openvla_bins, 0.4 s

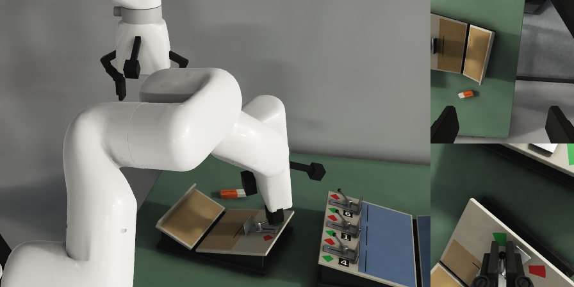R 120 138 1454, 12 73 67, 23 63 -74, 7. L -137 -98 1416, 1 91 42, -99 -5 14, 89. Camera 846, 0 -90 -43

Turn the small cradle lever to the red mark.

128 131 121 134 164 160 0 128 128 128 128 128 128 255
